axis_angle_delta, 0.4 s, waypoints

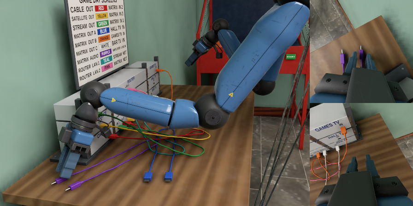R 486 -420 172, 67 -11 -73, -17 -98 0, 27. L 658 420 30, 31 39 -87, 77 -63 -1, 27. Base. Camera 165 1048 446, 31 -90 -30, -95 -31 -6

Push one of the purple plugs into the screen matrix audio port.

right position: 0.0 0.0 0.0
left position: 0.3 0.4 -0.9; rotation: 0.07 -0.80 -0.59 0.1; gripper: 0.0
base: 0.0 0.1 0.0
